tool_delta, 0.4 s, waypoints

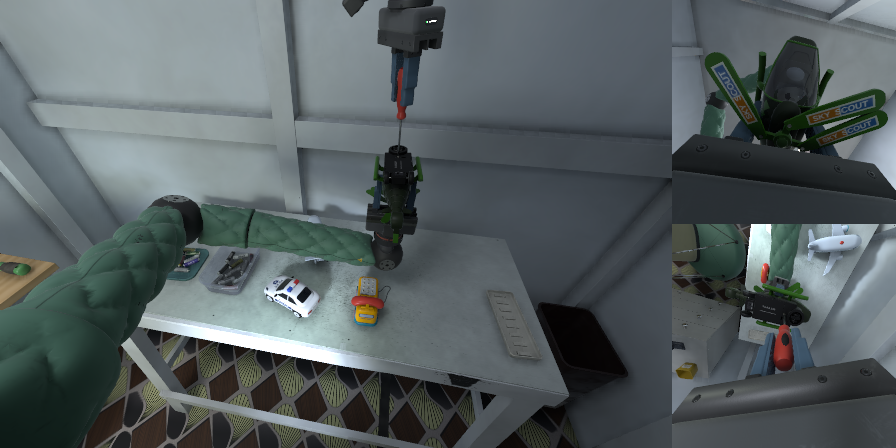R 115 129 506, 7 100 2, -34 1 94, 22. L 125 293 489, 0 -100 0, -99 0 16, 57. Base. Head 9 39. Camera 690, 0 64 77, 100 0 0

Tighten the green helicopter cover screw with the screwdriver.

R501498491501500482478 L499501503500500500490
